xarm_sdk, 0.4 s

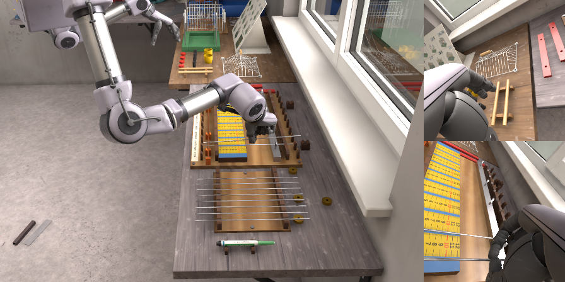R 445 -341 90, 3 7 -100, 87 49 6, 0, tips 15 40 108, 21 51 110, 5 44 68, -11 41 61, -27 38 55. L 487 386 190, 0 0 -100, -100 0 0, 96, tips 15 12 123, 26 -105 124, 5 -106 125, -16 -106 122, -40 -102 103. Base. Camera -185 -1173 743, 42 73 -53, 86 -51 -1
right.set_servo_cartesian([445.1, -340.7, 89.8, 176.6, -2.5, 119.5])
right.set_gripper_position(0)
right.move_thumb(15.0, 39.7, 108.4)
right.move_index(21.2, 50.6, 109.9)
right.move_middle(5.0, 43.7, 68.3)
right.move_ring(-11.5, 40.7, 60.6)
right.move_little(-27.3, 38.2, 55.2)
left.set_servo_cartesian([487.0, 386.4, 190.3, 180.0, 0.2, -90.1])
left.set_gripper_position(850)
left.move_thumb(15.0, 12.0, 123.1)
left.move_index(25.9, -105.5, 124.4)
left.move_middle(5.0, -106.2, 125.3)
left.move_ring(-16.1, -106.3, 121.7)
left.move_little(-39.7, -102.0, 103.2)
base.move(0.0, 0.0, 0.0)

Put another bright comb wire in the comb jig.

right.set_servo_cartesian([457.9, -316.2, 57.2, 180.9, -3.7, 121.2])
right.move_thumb(16.1, 43.8, 106.5)
right.move_index(21.2, 46.3, 107.3)
right.move_middle(5.0, 43.7, 67.8)
right.move_ring(-11.4, 41.2, 60.6)
right.move_little(-27.1, 38.2, 55.1)
left.set_servo_cartesian([486.9, 386.1, 190.3, 180.0, 0.1, -90.1])
left.move_index(25.9, -105.4, 124.4)
base.move(0.1, 0.0, 0.0)
